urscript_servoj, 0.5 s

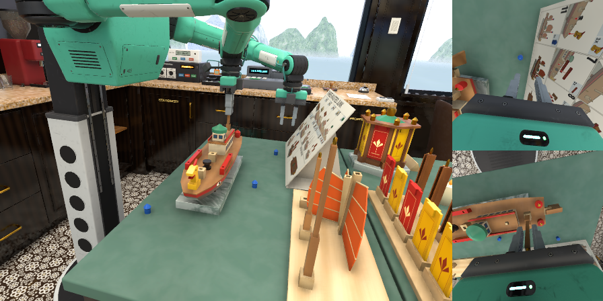R joints 94 -4 -106 105 89 -74 -73, 377 144 996, 1 0 -100, -3 100 0, 19. L joints 73 49 -87 100 -103 83 -36, 582 264 948, 0 0 -100, 100 3 0, 33. Torso joints 730. Base. Camera 586 -742 1200, -22 91 -36, 97 25 4
servoj([1.6339, -0.0763, -1.8434, 1.8330, 1.5468, -1.2902, -1.2654]) # right
rq_move(210) # right
servoj([1.2820, 0.8517, -1.5225, 1.7493, -1.7932, 1.4421, -0.6368]) # left
rq_move(180) # left
set_torso([0.730])
set_base([0.000, 0.000, 0.0000])

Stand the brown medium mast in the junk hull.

servoj([1.6902, -0.0586, -1.7661, 1.8561, 1.6168, -1.3472, -1.2722]) # right
set_base([0.000, 0.000, 0.0003])
